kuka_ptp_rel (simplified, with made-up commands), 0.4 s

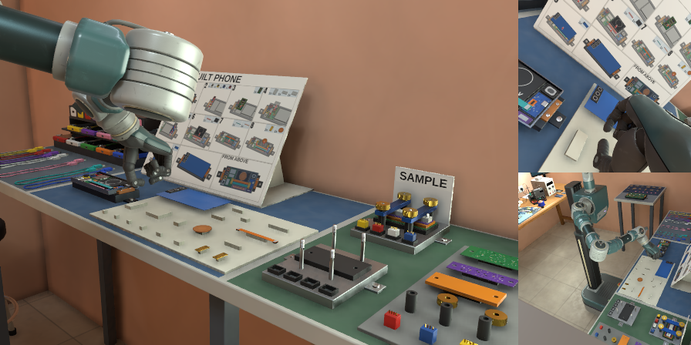R joints 71 39 -93 113 33 -75 83, 522 -47 48, 0 0 -100, 100 2 0, 4, tips 18 33 106, 18 61 108, 7 44 74, -10 40 66, -21 39 59. Torso joints 686. Base. Camera -48 -876 332, 72 65 -25, 68 -74 1

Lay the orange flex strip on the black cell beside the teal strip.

PTP_REL {A1 0.88, A2 16.43, A3 -0.11, A4 0.74, A5 3.89, A6 12.48, A7 -10.33}
GRIP(3.6)
SET_little({little_x 0.0, little_y 0.0, little_z 1.1})
SET_torso({t1 -1.5})
